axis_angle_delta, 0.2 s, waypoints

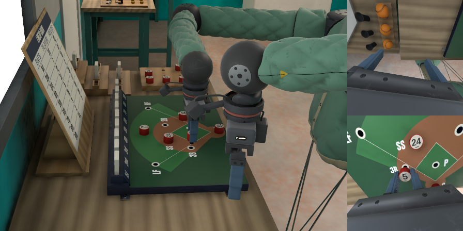R 531 152 887, 0 0 -100, 23 -97 0, 28. L 419 592 1062, 0 0 -100, 0 -100 0, 110. Base. Camera 457 1313 1538, 10 -89 -45, -99 -13 4

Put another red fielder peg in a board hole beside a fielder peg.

right position: 0.0 0.0 -1.7; rotation: 0.77 -0.62 -0.14 0.1; gripper: 0.0
left position: 0.0 0.0 0.0; rotation: 0.97 -0.24 -0.02 0.1
base: 0.0 0.0 0.0
